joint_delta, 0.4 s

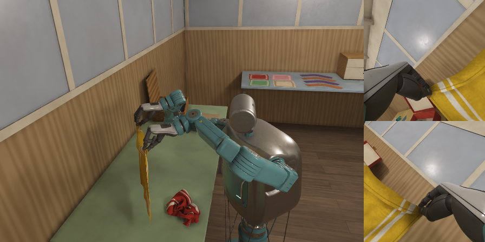R joints 101 39 -39 116 39 -105 48, 555 -230 481, 58 -5 -81, 81 -8 58, 0, tips 15 46 122, 21 56 126, 2 51 124. L joints 137 19 -89 97 56 -78 77, 580 14 489, 58 -6 -81, -81 8 -58, 0, tips 15 -39 125, 17 -52 126, 6 -45 63. Torso joints 253. Base. Camera 765 931 1040, -31 -85 -43, -93 36 -3

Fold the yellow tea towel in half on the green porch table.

R506497499499498494500500t505528483i498475487m502491495 L501501502499499501498501t505462478i508539475m500500500
